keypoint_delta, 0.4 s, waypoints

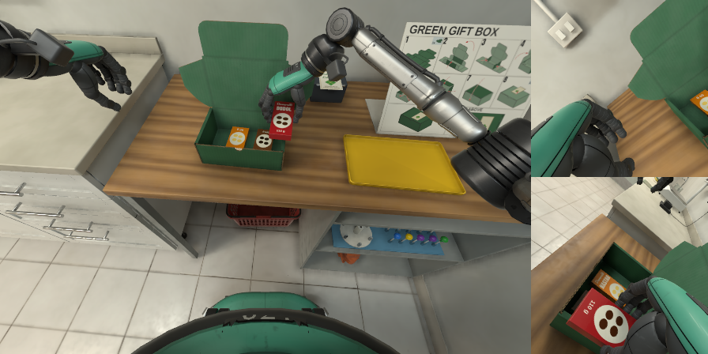R 43 349 432, 1 100 -1, -99 1 10, 51, tips 15 12 125, 21 79 126, 4 79 126, -13 78 121, -27 75 109. L -296 248 372, 3 98 22, -15 22 -96, 29, tips 15 -25 124, 21 -68 126, 4 -69 125, -12 -70 122, -27 -71 109. Base. Head 0 49. Camera 480, 0 82 57, 100 0 0

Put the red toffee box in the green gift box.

R447499509483500505512499499t499511499i500494500m500496499r500498500l500500500 L501500500497501495499499504t500500500i500500500m500500499r500499500l500500500 B500501500
